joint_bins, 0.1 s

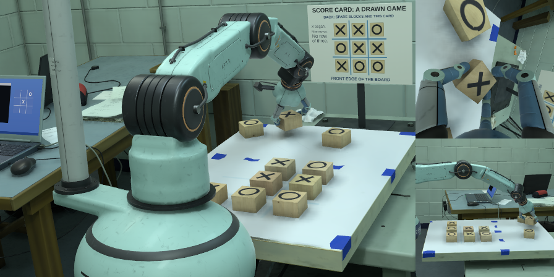R joints -12 72 43 40 34 -15, 784 264 65, 44 47 -77, 89 -13 43, 52, tips 0 -39 146, 20 11 143, -33 24 146. Torso joints 322. Base. Camera -882 -836 657, 73 61 -31, 62 -78 -10

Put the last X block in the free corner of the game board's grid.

130 116 152 146 128 99 67 128 128 128 128 128 128 128 127 128 128 128 128 128
